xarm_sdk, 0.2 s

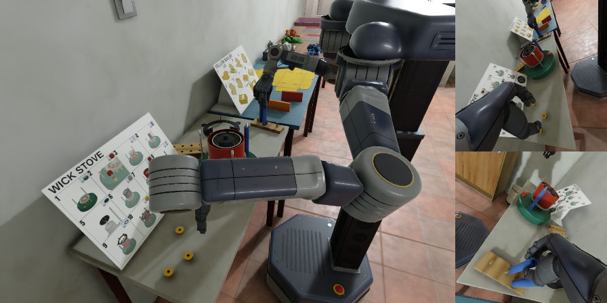R 332 -329 136, 0 0 -100, 37 93 0, 15, tips 15 29 125, 24 60 126, 7 58 126, -10 40 66, -21 39 60. L 404 491 264, 0 0 -100, -25 97 0, 39, tips 15 -20 124, 23 -73 126, 6 -74 126, -10 -40 65, -21 -39 60. Base. Camera 265 828 700, 18 -78 -59, -98 -20 -4
right.set_servo_cartesian([331.9, -328.9, 135.7, 179.9, -0.2, 158.5])
right.set_gripper_position(131)
right.move_thumb(15.2, 29.4, 125.0)
right.move_index(23.9, 60.4, 125.7)
right.move_middle(6.8, 58.0, 126.0)
right.move_ring(-9.8, 40.2, 65.7)
right.move_little(-20.9, 39.1, 59.6)
left.set_servo_cartesian([404.2, 491.5, 263.8, -179.9, 0.2, -165.3])
left.set_gripper_position(344)
left.move_thumb(14.8, -19.7, 124.4)
left.move_index(23.3, -73.3, 125.6)
left.move_middle(6.2, -73.9, 125.6)
left.move_ring(-9.5, -40.2, 65.5)
left.move_little(-21.3, -38.8, 59.7)
base.move(0.0, 0.0, 0.0)

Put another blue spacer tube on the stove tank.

right.set_servo_cartesian([331.9, -328.9, 135.4, 179.9, -0.2, 158.5])
right.set_gripper_position(0)
right.move_thumb(15.2, 42.4, 121.0)
right.move_index(22.9, 52.4, 123.8)
right.move_middle(5.8, 55.0, 123.0)
right.move_ring(-9.8, 40.2, 62.7)
right.move_little(-21.0, 39.1, 56.6)
left.set_servo_cartesian([404.1, 491.2, 264.0, -179.9, 0.2, -165.4])
left.set_gripper_position(345)
left.move_thumb(14.4, -19.2, 124.4)
left.move_index(23.3, -73.0, 125.6)
left.move_middle(6.2, -74.0, 125.7)
left.move_ring(-9.6, -40.2, 65.1)
left.move_little(-21.1, -38.8, 59.7)
